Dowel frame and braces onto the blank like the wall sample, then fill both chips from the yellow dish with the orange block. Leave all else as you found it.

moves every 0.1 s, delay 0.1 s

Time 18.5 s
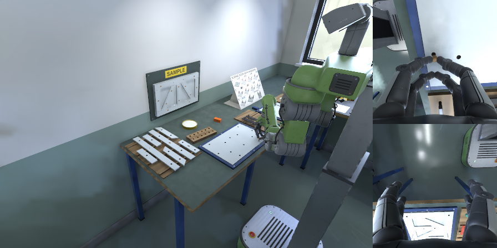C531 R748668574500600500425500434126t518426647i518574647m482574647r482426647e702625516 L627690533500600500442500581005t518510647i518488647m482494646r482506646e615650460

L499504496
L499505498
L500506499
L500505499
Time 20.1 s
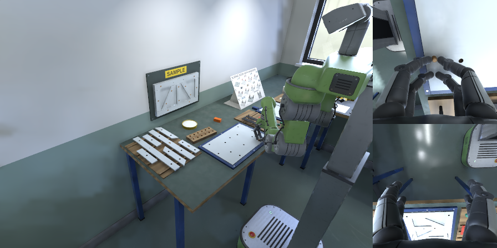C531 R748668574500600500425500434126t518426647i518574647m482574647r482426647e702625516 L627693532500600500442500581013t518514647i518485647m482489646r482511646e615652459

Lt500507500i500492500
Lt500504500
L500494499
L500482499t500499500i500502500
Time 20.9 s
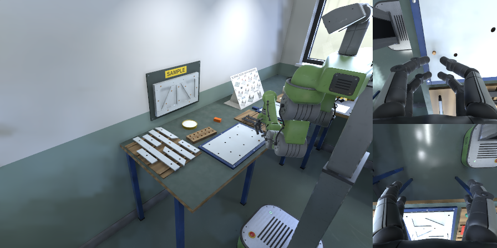C531 R748668574500600500425500434126t518426647i518574647m482574647r482426647e702625516 L627680532500600500442500581017t518517646i518483645m482487645r482513645e615644460

L500495499t500501501i500499501m500496501r500504501
hold
hold
Le499495497 B503502501
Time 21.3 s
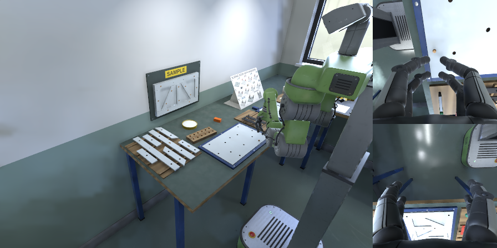C531 R748668574500600500425500434126t518426647i518574647m482574647r482426647e702625516 L627679532500600500442500581019t518517646i518482646m482483646r482517646e615643461

B511510502
B522519504
B528525506
B525523506
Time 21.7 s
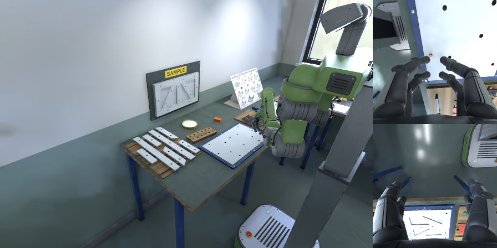C531 R738668576499600500426500433126t518426647i518574647m482574647r482426647e691625517 L617679532500600500441500581019t518517646i518482646m482483646r482517646e605643461

B515514503
hold
hold
hold
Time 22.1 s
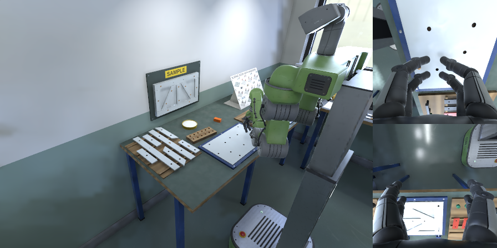C531 R731668577500600500426500433126t518426647i518574647m482574647r482426647e686625518 L610679533501600500440500580019t518517646i518482646m482483646r482517646e600643461

hold
hold
Le499495497
Re501501501 Le500493498
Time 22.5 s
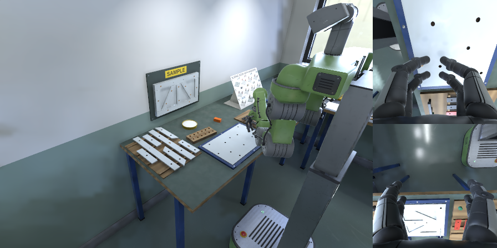C531 R731668577500600500426500433126t518426647i518574647m482574647r482426647e686625518 L611679533500600500440500580019t518517646i518482646m482483646r482517646e600642461

hold
hold
hold
L488500505
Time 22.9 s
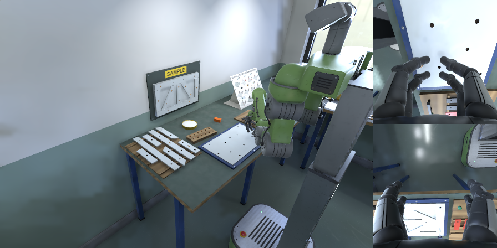C531 R732668577500600500426500433126t518426647i518574647m482574647r482426647e686626518 L611679533500600500440500580019t518517646i518482646m482483646r482517646e600641461

Re500501500 L473501512e493493509
L461501519
L455501523
L451502525
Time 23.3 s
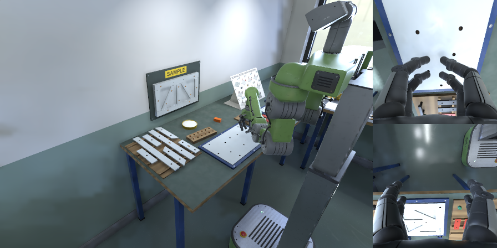C531 R731668577500600500426500433126t518426647i518574647m482574647r482426647e686626518 L597680541500600499440501580019t518517646i518482646m482483646r482517646e596638467

L450501526
L450501526501501501500
L449502526
L449502526
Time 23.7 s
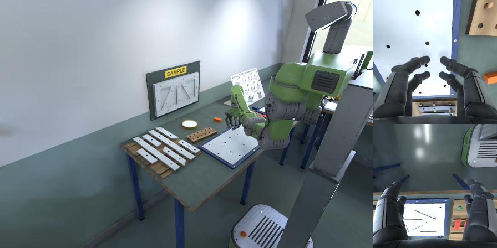C531 R731668577500600500426500433126t518426647i518574647m482574647r482426647e686626518 L577681552500600499441501581019t518517646i518482646m482483646r482517646e588634478

L449502526
L450504526
L453506525
L460508520
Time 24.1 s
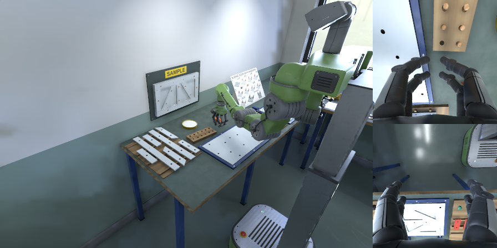C531 R731668577500600500426500433126t518426647i518574647m482574647r482426647e686626518 L556683564501600499441501581019t518517646i518482646m482483646r482517646e578627491

L469509515
L483506508
hold
hold
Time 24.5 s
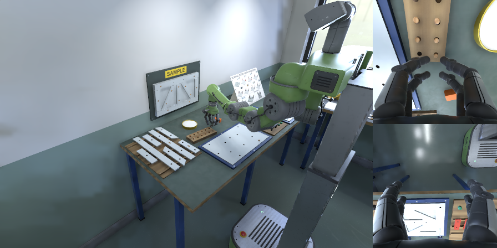C531 R731668577500600500426500433126t518426647i518574647m482574647r482426647e686626518 L548686568500600499441501581019t518517646i518482646m482483646r482517646e573623495

hold
L500505499501501500500
L498511499
L498513498
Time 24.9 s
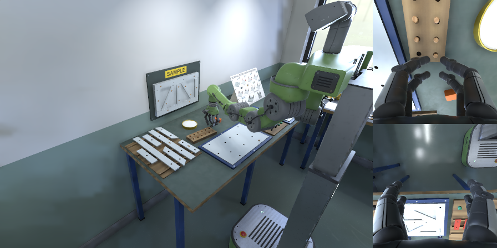C531 R731668577500600500426500433126t518426647i518574647m482574647r482426647e686626518 L548688568500600500442500581019t518517646i518482646m482483646r482517646e573624495

L499511499
L500506499
hold
L501500498
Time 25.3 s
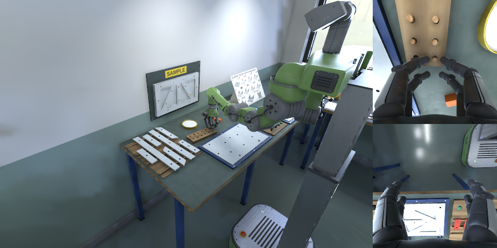C531 R731668577500600500426500433126t518426647i518574647m482574647r482426647e686626518 L548691568500600500442500581019t518517646i518482646m482483646r482517646e573625495

hold
Lt500498500i500502500m500502500r500498500
L499500498t500495500i500504500m500504500r500496500
Lm500504500
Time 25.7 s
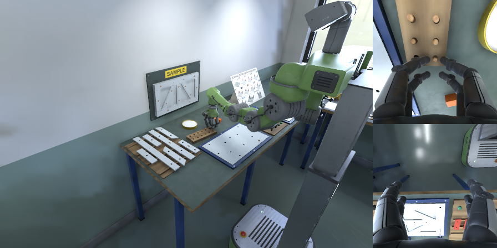C531 R731668577500600500426500433126t518426647i518574647m482574647r482426647e686626518 L548691568500600500442500581015t518515646i518484646m482484646r482516646e573625495

Lt500495500i500504500m500504500r500496500
L500498498t500495500i500504500m500504500r500496500
L501489498t500495500i500504500m500504500r500496500
L504479498t500501500i500499500m500504500r500496500
